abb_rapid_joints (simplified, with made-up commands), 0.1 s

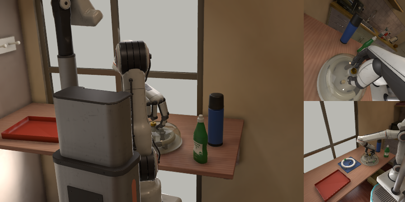R joints -35 -1 111 -67 122 96, 409 115 862, -1 -1 -100, -16 -99 1, 46, tips 21 32 177, 34 100 178, 9 100 178, -14 57 94, -31 56 85. Torso joints 278. Base. Camera -859 -525 1433, 85 43 -31, 44 -90 -3
MoveAbsJ [-35.5,-1.1,110.6,-67.3,121.6,95.7], v10, fine, tool0;
g_MoveTo 46.4;
Set_thumb [21.2,32.5,176.6];
Set_index [33.5,100.3,177.6];
Set_middle [8.6,100.0,177.9];
Set_ring [-14.3,57.0,94.0];
Set_little [-30.6,55.6,84.7];
Set_torso [277.9];
Set_base [0.0,0.0,0.0];

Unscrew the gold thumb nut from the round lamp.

MoveAbsJ [-35.4,-1.1,109.9,-68.1,122.7,94.6], v40, fine, tool0;
g_MoveTo 46.0;
Set_thumb [20.8,32.9,176.3];
Set_index [33.5,100.5,177.6];
Set_middle [8.6,99.7,177.3];
Set_ring [-14.4,57.0,94.1];
Set_little [-30.3,55.6,84.8];
